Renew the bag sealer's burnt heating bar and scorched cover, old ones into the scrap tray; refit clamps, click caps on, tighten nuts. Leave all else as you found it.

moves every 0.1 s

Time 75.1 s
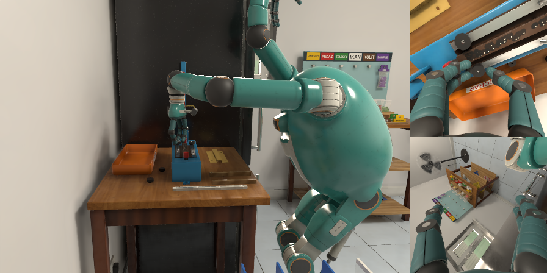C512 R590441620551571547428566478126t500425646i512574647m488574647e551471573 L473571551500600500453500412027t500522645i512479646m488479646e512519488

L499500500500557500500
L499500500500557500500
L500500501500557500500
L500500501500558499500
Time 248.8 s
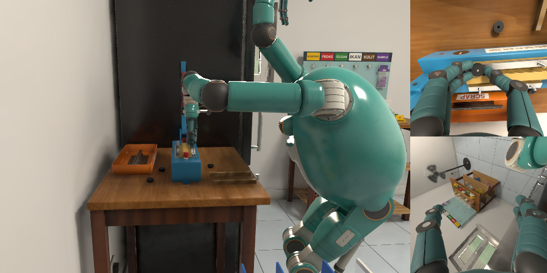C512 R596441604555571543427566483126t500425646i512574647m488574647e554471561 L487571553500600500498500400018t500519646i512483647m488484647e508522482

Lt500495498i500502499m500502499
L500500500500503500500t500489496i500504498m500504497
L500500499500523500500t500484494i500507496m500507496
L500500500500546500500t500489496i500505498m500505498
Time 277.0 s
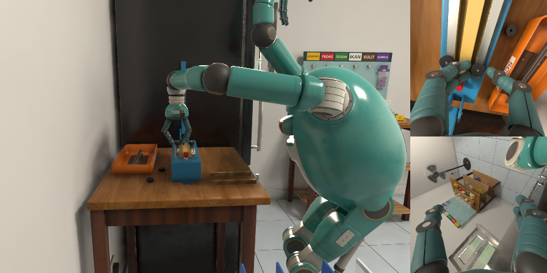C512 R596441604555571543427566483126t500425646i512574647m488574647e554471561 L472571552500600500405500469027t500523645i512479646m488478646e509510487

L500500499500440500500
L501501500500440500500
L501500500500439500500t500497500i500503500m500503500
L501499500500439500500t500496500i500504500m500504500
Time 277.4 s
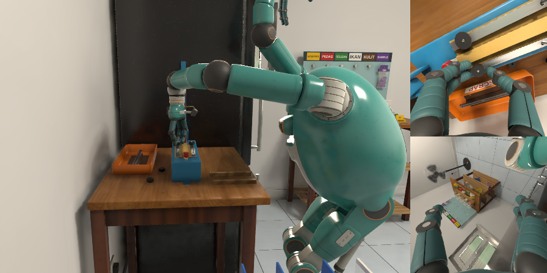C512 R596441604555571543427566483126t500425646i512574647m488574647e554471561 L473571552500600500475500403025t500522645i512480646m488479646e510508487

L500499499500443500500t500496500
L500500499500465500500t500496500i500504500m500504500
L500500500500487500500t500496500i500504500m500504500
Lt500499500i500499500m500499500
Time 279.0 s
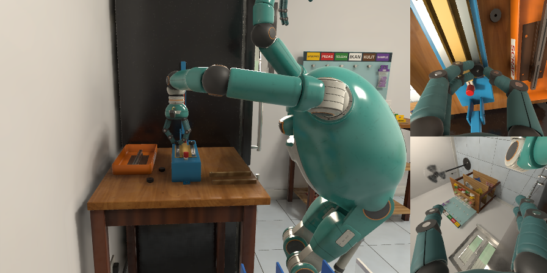C512 R596441604555572543427566483126t500425646i512574647m488574647e554471561 L472571552500600500404500529015t500516645i512484646m488485646e509511487

L501500501500561500500t500489496i500509497m500507498
L501500501500561500500t500487495i500510496m500508497
L501500500500561499500t500489496i500508497m500506498
L501500500500560499500t500488495i500510496m500508497
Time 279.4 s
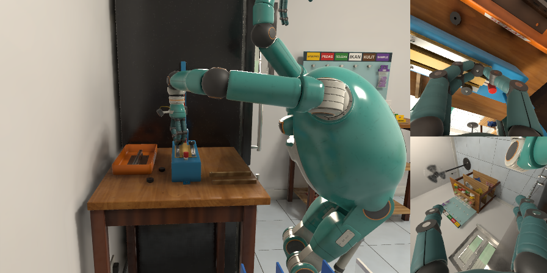C512 R596441604555572543427566483126t500425646i512574647m488574647e554471561 L472571552500600500452500588015t500516645i512484646m488485646e509513487

L501500500500561500500
L501500500501561500500t500487495
L501500499501560500500e499499499
L501500499500561500500
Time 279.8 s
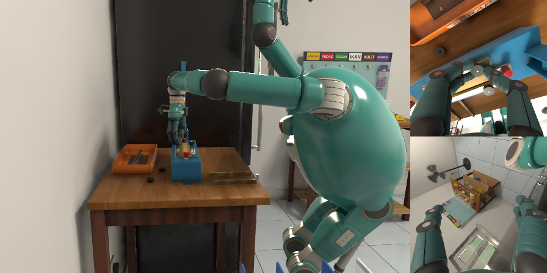C512 R596441604555571543427566483126t500425646i512574647m488574647e554471561 L473571552500600500549500587015t500516645i512484646m488485646e509514487

L500500499500561500500
L500500499500561499500t500489496i500509497m500507498
L500500499500560499500t500487495i500510497m500508497
L500500499500561500500t500489495i500509497m500507497
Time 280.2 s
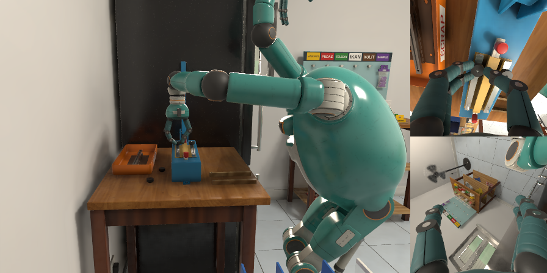C512 R596441604555571543427566483126t500425646i512574647m488574647e554471561 L473571552500600500596500527015t500516645i512484646m488485646e509515486

L500500500500561500500t500490496i500508497m500506498
L499500500500561500500t500492497i500506498m500505498
L499500500500561500500t500497499i500502499m500502499
L499500500500557500500t500501500i500499500m500499500
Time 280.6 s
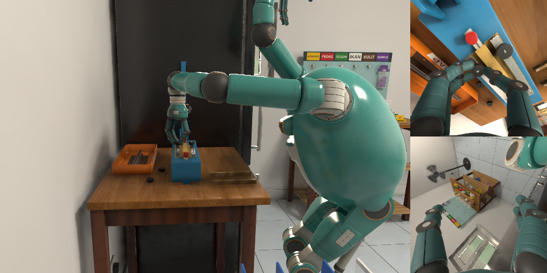C512 R596441604555571543427566483126t500425646i512574647m488574647e554471561 L473571552500600500581500441015t500517645i512484646m488485646e509516486

L499500500500536499500t500502500i500498500m500498500
L500500500t500503500i500497500m500496500
L500500500500502500500i500496500m500496500
Lt500502500i500497500
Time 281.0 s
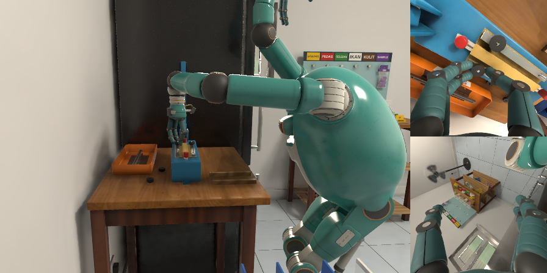C512 R596441604555571543427566483126t500425646i512574647m488574647e554471561 L473571552500600500558500418022t500520645i512481646m488481646e509516486

L500500500500496500500t500502500m500498500
L500500500500476500500t500502500i500499500m500498500
L501500500500454500500i500499501m500498501
L501500500500444500500
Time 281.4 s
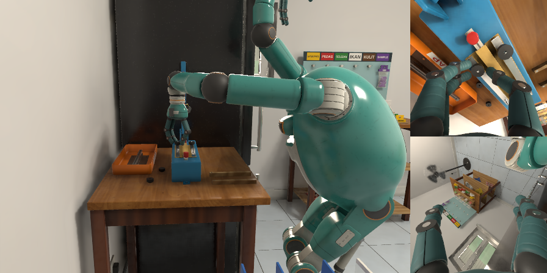C512 R596441604555571543427566483126t500425646i512574647m488574647e554471561 L473571552500600500582500443026t500522645i512479646m488479646e509516486

L500500501500442500500t500501500e501494500
L500500501500442501500i500499500
L500500501500441501500
L500500500500441500500
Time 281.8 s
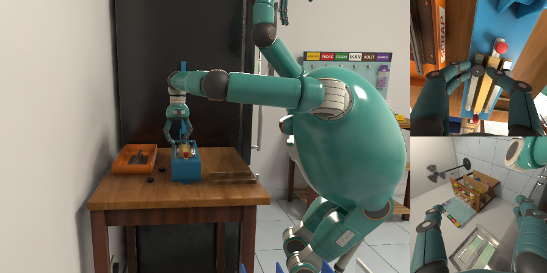C512 R596441604555571543427566483126t500425646i512574647m488574647e554471561 L473571552500600500594500535028t500523645i512478647m488478647e509514486

L499500500500441500500
L499500501500441500500
L500500501500442500500
L500500501500442500500
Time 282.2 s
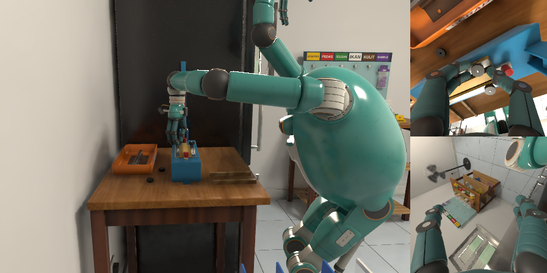C512 R596441604555571543427566483126t500425646i512574647m488574647e554471561 L473571552500600500534500594028t500523645i512478647m488478647e509514487

L499500500499442500500
L499500500499441500500
L500500500500441501500
L499500500500442501500
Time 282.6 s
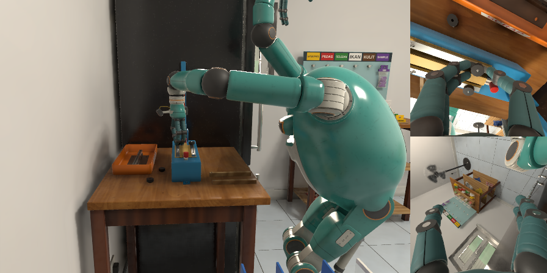C512 R596441604555571543427566483126t500425646i512574647m488574647e554471561 L473571552500600500450500586028t500523645i512478647m488478647e509513487

L499500499500442500500e501493500
L500500499500442500500
L500500499500441500500
L500500500500441500500
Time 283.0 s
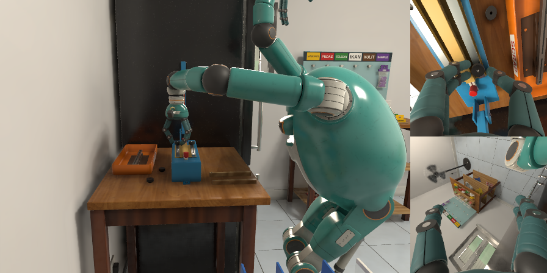C512 R596441604555571543427566483126t500425646i512574647m488574647e554471561 L472571552500600500402500518028t500523645i512478647m488478647e509511487

L500500500500442500500t500496500i500504500m500504500
L500500499499442500500i500505500m500505500
L500500499499445500500t500496500i500505500m500505500
L500500500500466500500t500496500i500505500m500505500
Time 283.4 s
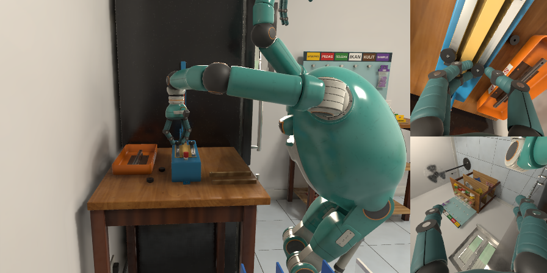C512 R596441604555571543427566483126t500425646i512574647m488574647e554471561 L472571552500600500419500442020t500519645i512482647m488483647e509509487

L500500500500487500500t500499500i500501500m500501500
Lt500494498i500505498m500505498
Lt500488495i500510496m500509496
L500500500500503500500t500484493i500513495m500513495
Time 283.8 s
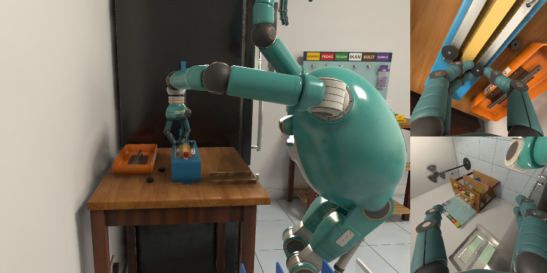C512 R596441604555571543427566483126t500425646i512574647m488574647e554471561 L472571552500600500421500438015t500517645i512484646m488485646e509509487

L500500500500522500500
L500500501500544500500m500511496
L500500501500556500500
L500499501500558500500
